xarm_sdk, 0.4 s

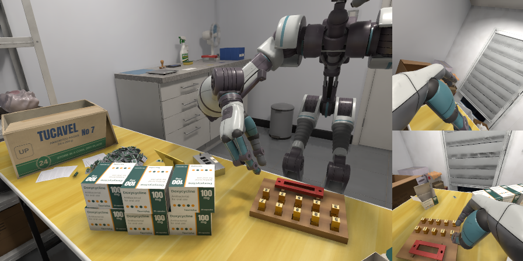R 871 -87 97, 1 56 -83, 100 -4 -2, 9, tips 21 37 153, 23 79 154, 8 55 93. L 702 122 468, 76 -48 -44, -59 -79 -15, 119, tips 21 14 152, 30 -130 154, 6 -130 154. Camera 1383 66 396, -78 -50 -37, -52 85 -5
right.set_servo_cartesian([870.8, -87.3, 97.5, -178.6, -34.0, 86.8])
right.set_gripper_position(67)
right.move_thumb(21.0, 37.0, 153.0)
right.move_index(23.3, 78.7, 154.5)
right.move_middle(8.5, 54.6, 93.1)
left.set_servo_cartesian([701.6, 121.5, 467.6, -160.8, -62.1, -54.0])
left.set_gripper_position(850)
left.move_thumb(21.4, 13.6, 151.9)
left.move_index(29.9, -129.7, 153.6)
left.move_middle(5.8, -130.2, 154.5)

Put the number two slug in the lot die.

right.set_servo_cartesian([878.9, -49.6, 74.8, -178.6, -34.0, 86.8])
right.set_gripper_position(66)
right.move_thumb(21.0, 36.8, 153.0)
right.move_index(22.9, 79.2, 154.5)
right.move_middle(8.4, 54.6, 93.1)
left.set_servo_cartesian([701.6, 121.6, 467.4, -160.8, -62.1, -54.0])
